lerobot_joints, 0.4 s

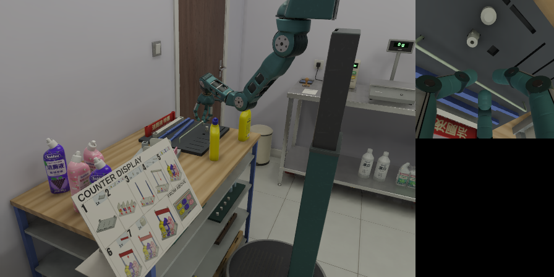R joints 23 30 78 -25 -81 -122, 548 -221 104, 13 11 -99, -18 98 8, 24, tips 0 -20 152, 17 10 152, -18 10 153. Torso joints 788. Base. Camera -140 1268 718, 37 -84 -41, -91 -41 2
{"j1.pos": 22.5, "j2.pos": 29.7, "j3.pos": 77.5, "j4.pos": -25.3, "j5.pos": -81.2, "j6.pos": -121.6, "grip.pos": 16, "thumb_x.pos": 0.0, "thumb_y.pos": -19.9, "thumb_z.pos": 152.5, "index_x.pos": 17.4, "index_y.pos": 10.0, "index_z.pos": 152.5, "middle_x.pos": -17.7, "middle_y.pos": 10.2, "middle_z.pos": 152.6, "t1.pos": 787.9, "forward.pos": 0.0, "left.pos": 0.0, "turn_left.pos": 0.0}

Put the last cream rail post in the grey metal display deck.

{"j1.pos": 24.6, "j2.pos": 29.9, "j3.pos": 73.6, "j4.pos": -23.8, "j5.pos": -72.4, "j6.pos": -138.7, "grip.pos": 16, "thumb_x.pos": 0.0, "thumb_y.pos": -20.0, "thumb_z.pos": 152.5, "index_x.pos": 17.3, "index_y.pos": 9.9, "index_z.pos": 152.5, "middle_x.pos": -18.2, "middle_y.pos": 10.6, "middle_z.pos": 152.9, "t1.pos": 787.9, "forward.pos": -0.1, "left.pos": 0.0, "turn_left.pos": 0.0}
